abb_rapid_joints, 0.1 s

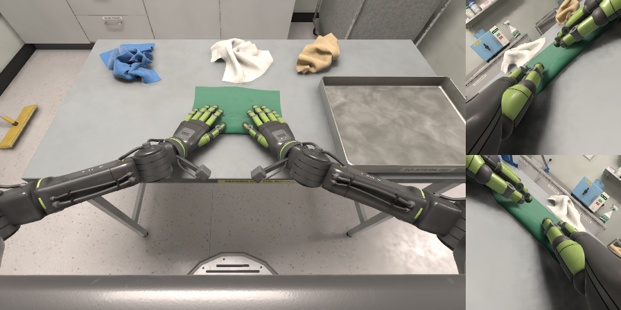R joints 33 43 -66 119 -3 -55 64, 465 -83 784, 35 15 -92, 87 30 38, 29, tips 56 104 75, 27 141 99, 4 154 102, -18 145 97, -40 121 87. L joints 39 44 -72 117 -1 -48 66, 470 74 781, 33 -20 -92, -85 36 -39, 30, tips 55 -104 74, 27 -143 97, 5 -153 102, -18 -145 98, -40 -123 85. Torso joints 371. Base. Head 0 58. Camera 91 0 1325, 53 0 -85, 0 -100 0
T_ROB_R: MoveAbsJ [32.9,42.7,-66.3,119.4,-3.4,-55.1,64.2], vmax, fine, tool0;
T_ROB_R: g_MoveTo 28.9;
T_ROB_R: Set_thumb [55.7,103.6,74.8];
T_ROB_R: Set_index [26.8,141.3,98.8];
T_ROB_R: Set_middle [4.4,153.6,101.9];
T_ROB_R: Set_ring [-17.5,145.1,97.4];
T_ROB_R: Set_little [-39.7,121.4,87.3];
T_ROB_L: MoveAbsJ [38.9,44.5,-72.3,116.7,-0.6,-48.1,66.0], vmax, fine, tool0;
T_ROB_L: g_MoveTo 29.6;
T_ROB_L: Set_thumb [55.3,-103.6,74.1];
T_ROB_L: Set_index [26.9,-143.3,96.6];
T_ROB_L: Set_middle [4.5,-153.1,101.9];
T_ROB_L: Set_ring [-17.7,-144.8,97.9];
T_ROB_L: Set_little [-39.5,-123.2,84.9];
Set_torso [371.0];
Set_base [0.0,0.0,0.0];
Set_head [-0.1,58.0];

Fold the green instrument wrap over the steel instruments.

T_ROB_R: MoveAbsJ [33.9,42.2,-66.1,117.7,-2.2,-54.2,63.5], vmax, fine, tool0;
T_ROB_R: g_MoveTo 29.3;
T_ROB_R: Set_thumb [56.0,104.0,75.1];
T_ROB_R: Set_index [26.8,143.3,97.1];
T_ROB_R: Set_middle [4.7,153.0,101.5];
T_ROB_R: Set_ring [-17.5,144.6,97.7];
T_ROB_R: Set_little [-40.4,123.0,84.7];
T_ROB_L: MoveAbsJ [39.9,43.8,-72.2,115.0,0.6,-47.3,65.3], vmax, fine, tool0;
T_ROB_L: g_MoveTo 29.7;
T_ROB_L: Set_thumb [54.8,-104.0,74.2];
T_ROB_L: Set_index [26.9,-143.2,96.7];
T_ROB_L: Set_middle [4.5,-153.2,101.8];
T_ROB_L: Set_ring [-17.9,-143.9,98.4];
Set_base [0.1,0.0,0.0];
